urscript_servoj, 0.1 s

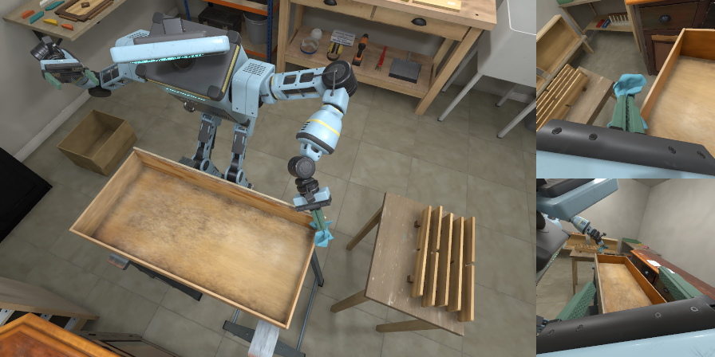R joints 44 54 38 130 -50 72 -44, 352 -291 437, 36 93 -7, 85 -29 43, 110. L joints 41 119 -28 115 -127 51 54, 458 647 246, 50 58 -64, 32 -81 -48, 3. Torso joints 360. Base. Camera 830 587 1093, -48 -17 -86, -36 93 2
servoj([0.7689, 0.9407, 0.6677, 2.2653, -0.8740, 1.2599, -0.7602]) # right
rq_move(0) # right
servoj([0.7135, 2.0740, -0.4958, 2.0110, -2.2209, 0.8955, 0.9349]) # left
rq_move(249) # left
set_torso([0.360])
set_base([0.000, 0.000, 0.0000])

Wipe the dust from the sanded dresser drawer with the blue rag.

servoj([0.7692, 0.9416, 0.6676, 2.2660, -0.8744, 1.2594, -0.7592]) # right
servoj([0.7270, 2.0756, -0.5143, 2.0152, -2.2363, 0.8939, 0.9521]) # left
rq_move(242) # left
